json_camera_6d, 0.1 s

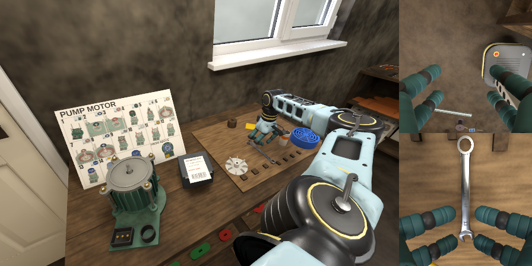R 280 46 787, 0 79 61, -88 29 -37, 17, tips 19 -17 109, 19 17 109, -19 17 109, -19 -16 109. L -452 401 23, 0 79 61, 65 -46 60, 56, tips 19 36 131, 19 -36 131, -19 -37 131, -19 36 131. Base. Head -49 37. Camera 574, 0 -79 -61
{"right": {"position": [0.280, 0.046, 0.787], "rotation": [0.466, 0.541, -0.700, -0.885, 0.286, -0.367], "gripper": 0.017, "thumb": [0.019, -0.017, 0.109], "index": [0.019, 0.017, 0.109], "middle": [-0.019, 0.017, 0.109], "ring": [-0.019, -0.016, 0.109]}, "left": {"position": [-0.452, 0.401, 0.023], "rotation": [-0.760, -0.398, 0.513, 0.649, -0.465, 0.602], "gripper": 0.056, "thumb": [0.019, 0.036, 0.131], "index": [0.019, -0.036, 0.131], "middle": [-0.019, -0.037, 0.131], "ring": [-0.019, 0.036, 0.131]}, "base": [0.000, 0.000, 0.000], "head": [-0.861, 0.654]}

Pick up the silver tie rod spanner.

{"right": {"position": [0.277, 0.053, 0.795], "rotation": [0.466, 0.541, -0.700, -0.885, 0.286, -0.368], "gripper": 0.018, "thumb": [0.019, -0.017, 0.109], "index": [0.019, 0.017, 0.109], "middle": [-0.019, 0.017, 0.109], "ring": [-0.019, -0.017, 0.109]}, "left": {"position": [-0.452, 0.401, 0.023], "rotation": [-0.760, -0.399, 0.513, 0.649, -0.466, 0.601], "gripper": 0.056, "thumb": [0.019, 0.036, 0.131], "index": [0.019, -0.037, 0.131], "middle": [-0.019, -0.037, 0.131], "ring": [-0.019, 0.036, 0.131]}, "base": [0.000, 0.000, 0.000], "head": [-0.860, 0.654]}
